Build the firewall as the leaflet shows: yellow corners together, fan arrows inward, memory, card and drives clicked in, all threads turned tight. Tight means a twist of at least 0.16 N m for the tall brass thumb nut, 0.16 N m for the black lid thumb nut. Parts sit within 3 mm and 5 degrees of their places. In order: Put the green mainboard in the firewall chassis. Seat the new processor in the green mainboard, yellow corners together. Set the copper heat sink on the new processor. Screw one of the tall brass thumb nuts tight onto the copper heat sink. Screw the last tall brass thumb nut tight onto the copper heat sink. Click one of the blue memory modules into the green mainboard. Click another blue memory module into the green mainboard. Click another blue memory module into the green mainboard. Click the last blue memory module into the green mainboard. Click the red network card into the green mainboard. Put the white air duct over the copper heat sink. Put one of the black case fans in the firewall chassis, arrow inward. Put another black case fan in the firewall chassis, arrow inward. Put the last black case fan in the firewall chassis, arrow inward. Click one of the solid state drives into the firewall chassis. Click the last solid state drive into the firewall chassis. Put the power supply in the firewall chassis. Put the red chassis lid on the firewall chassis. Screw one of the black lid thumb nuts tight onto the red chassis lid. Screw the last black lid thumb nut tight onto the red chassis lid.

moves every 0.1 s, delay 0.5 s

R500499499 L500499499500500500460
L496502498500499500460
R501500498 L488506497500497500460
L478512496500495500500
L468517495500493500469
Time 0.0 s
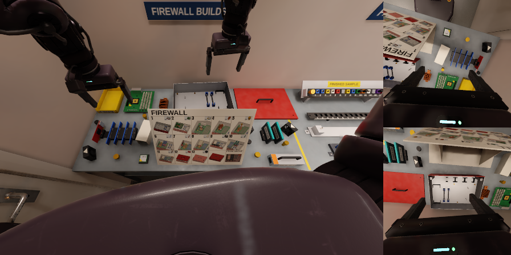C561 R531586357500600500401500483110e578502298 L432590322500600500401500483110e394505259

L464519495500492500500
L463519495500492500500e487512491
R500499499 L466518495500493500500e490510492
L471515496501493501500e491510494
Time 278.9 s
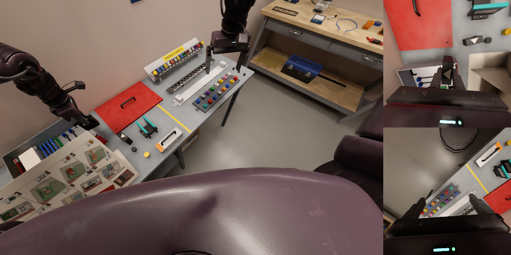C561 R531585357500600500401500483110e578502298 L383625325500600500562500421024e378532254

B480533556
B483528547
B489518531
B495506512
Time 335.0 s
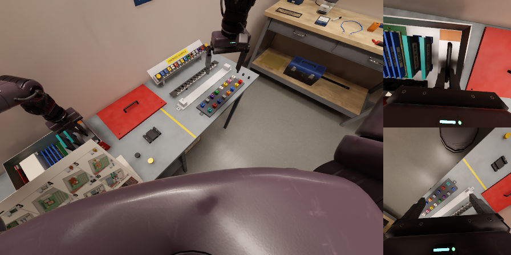C561 R531584357500600500401500483110e579502298 L363650323500600500564500577009e378547257

hold
hold
hold
hold
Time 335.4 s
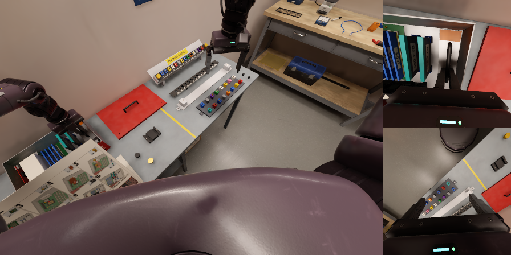C561 R531584357500600500401500483110e579502298 L363651323500600500564500577009e378548257

L502497498
L502490499
L501480499
L501471499500503500500
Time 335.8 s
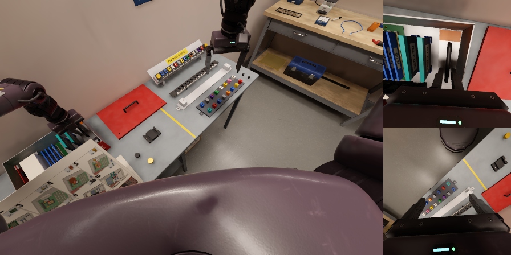C561 R531584357500600500401500483110e578502298 L363651323500600500564500577019e378548258

L502467500500507500509
L503474502500516500500
L504485503500525500500
L504493504500532500500
L504497505500535500500
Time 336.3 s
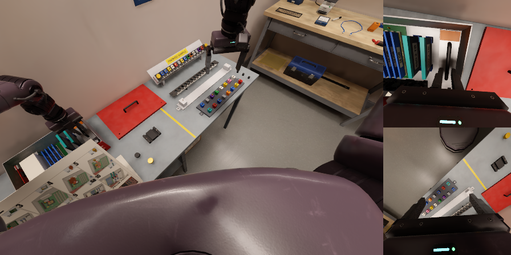C561 R531584357500600500401500483110e578502298 L363645323500600500564500577019e377545255

L504499505500537500500
L505499505500537500500
L504499504500537501500
L504498504501537501500
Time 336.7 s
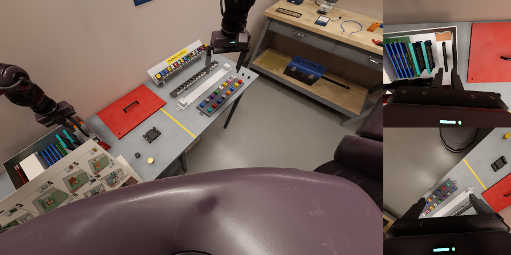C561 R531584357500600500401500483110e578502299 L364636325500600500584500555028e377541256

L505498504500534500500
L504499503500528500500e505503510
L503499503500520500500e503507507
L502500501500512500500
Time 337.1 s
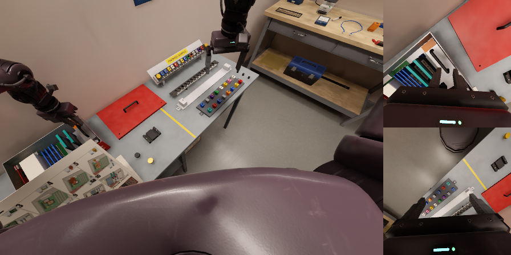C561 R531584357500600500401500483110e578502298 L365636327500600500600500502028e379540259

L502499500500506500500
hold
L501498498
hold
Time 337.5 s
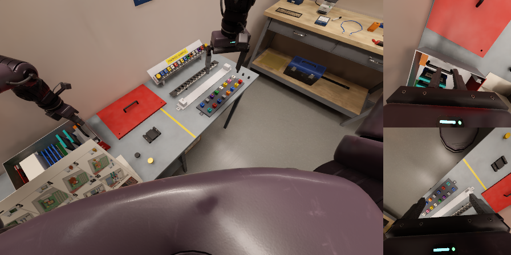C561 R531584357500600500401500483110e578502298 L366636330500600500590500456028e380540261

hold
hold
B503497495
B509490481
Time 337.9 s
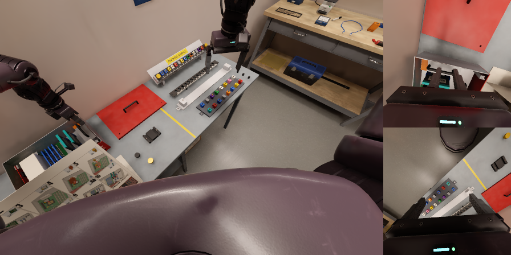C561 R531584357500600500401500483110e578502298 L366636330500600500586500449028e380540261

B518481463
B524474449
B527471444
B524472448
B518479462
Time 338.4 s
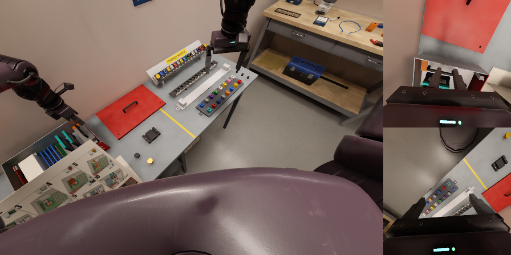C561 R531584358501600500401501483110e580502300 L367636331501600500586500450028e381540262

B509490481
hold
hold
hold
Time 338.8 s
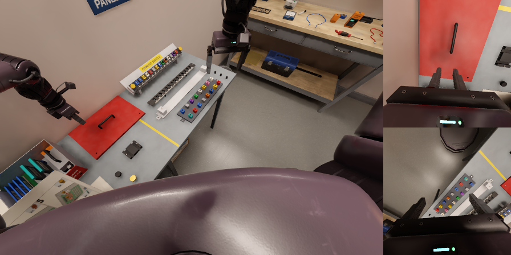C562 R531585357500600499401500483110e578502296 L367636330500600499586500449028e379540259

hold
hold
hold
hold
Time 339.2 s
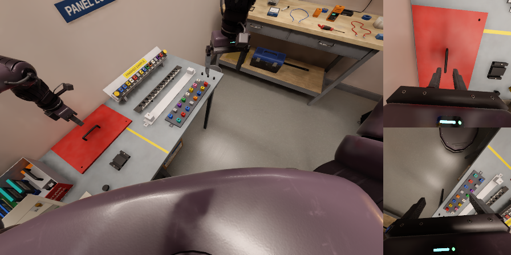C561 R530584356500600500401500483110e578502298 L366636329500600500586500450028e379540260

hold
hold
L499508497
L499518498
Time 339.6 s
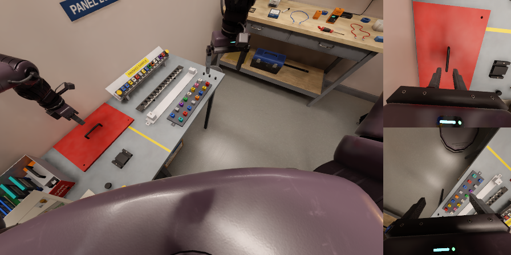C561 R531585357500600500401500483110e578502298 L367636330500600500586500449028e380540260

L500526498
L501529499e504519509
L501523498e503518507
L501513498
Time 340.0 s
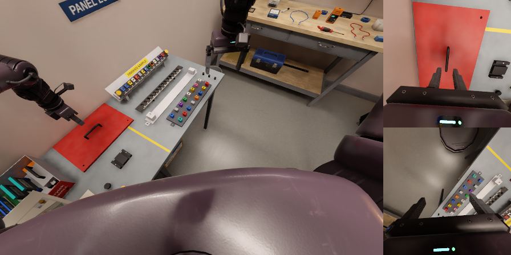C561 R531584357500600500401500483110e578502299 L366637330500600500586500449028e380541261

L501505499
hold
hold
hold
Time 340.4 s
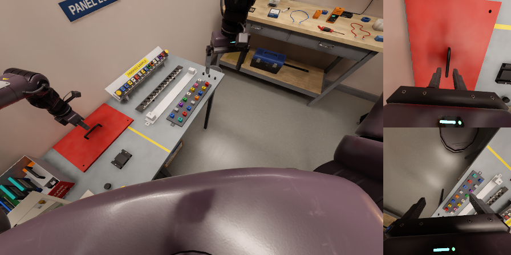C561 R531585357500600500401500483110e578502298 L366649329500600499586500449028e380547263

L503506500
L505514501
L504518501
L502516500
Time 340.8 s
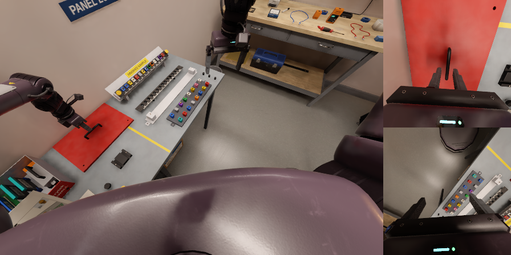C561 R531584357500600500401500483110e578502298 L366651329500600500586500449028e381548263

L502509499
L501502499
L501499498
L501498498500500500472
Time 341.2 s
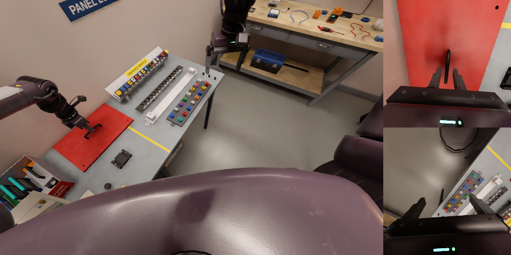C561 R531584357500600500401500483110e578502298 L366656330500600500586500449028e382551265

hold
hold
hold
hold
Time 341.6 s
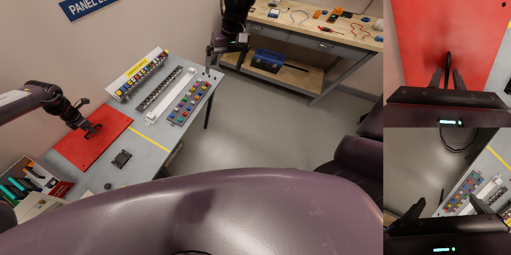C561 R531584357500600500401500483110e578502298 L367659330500600500586500449028e382552266

hold
hold
hold
L502497498
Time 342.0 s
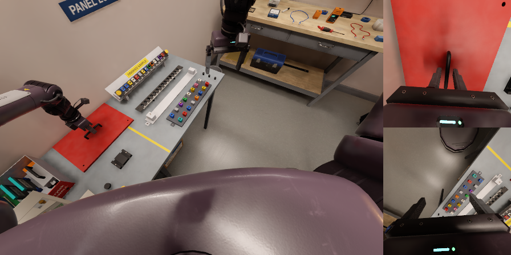C561 R531584357500600500401500483110e578502298 L366659330500600500586500449016e383552266

L502490498
L501479499
L501465500
L502455499
L502452499
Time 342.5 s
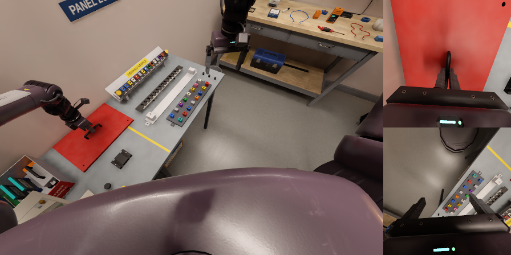C561 R531584357500600500401500483110e578502298 L367659330500600500586500449009e382552266

L503453500
L508456502500501500500
L516459505500503500500
L528463510500505500500
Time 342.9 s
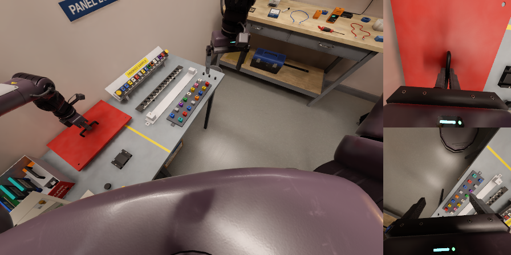C561 R531584357500600500401500483110e579502298 L367646330500600500586500449009e380546262

L537465514501507500500e511481513
L542467515501508500500e515477517
L542467515500508500500e519476520
L542468515500508500500e521477520
